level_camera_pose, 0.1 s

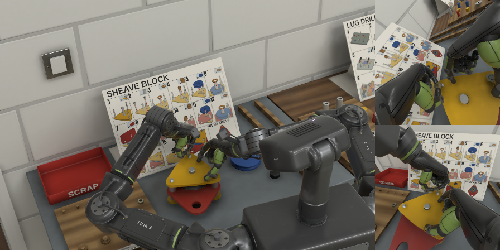R -1 1083 1233, -55 82 -15, -31 -3 95, 46, tips 22 5 124, 15 89 124, 6 43 74, -10 40 66, -22 39 59. L -53 1079 1300, 0 100 0, -50 0 -87, 4, tips 18 -33 106, 18 -60 108, 7 -43 69, -10 -40 61, -21 -40 55. Base. Camera 1178, -3 60 80, 100 5 0
R500771558445582485469497595046t500500500i500500500m500500500r500500500l500500500 L487770575500600500450500413004t500500500i500500500m500500500r500500500l500500500 B500500500

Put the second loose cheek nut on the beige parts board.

R500776558448584483469501595031t495505500i496495500 L480768570500600500461500408000t500496498i501507497m500500498r500500498l500500498
